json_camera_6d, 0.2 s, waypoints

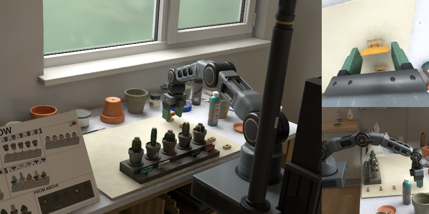R 51 36 2185, -13 90 42, 75 -19 64, 65. Base. Camera 846, 7 -93 -35
{"arm": {"position": [0.051, 0.036, 2.185], "rotation": [-0.650, -0.397, 0.648, 0.749, -0.189, 0.635], "gripper": 0.065}, "base": [0.000, 0.000, 0.000]}

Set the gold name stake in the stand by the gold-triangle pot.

{"arm": {"position": [0.051, 0.036, 2.185], "rotation": [-0.650, -0.398, 0.648, 0.749, -0.189, 0.635], "gripper": 0.025}, "base": [0.000, 0.000, 0.000]}
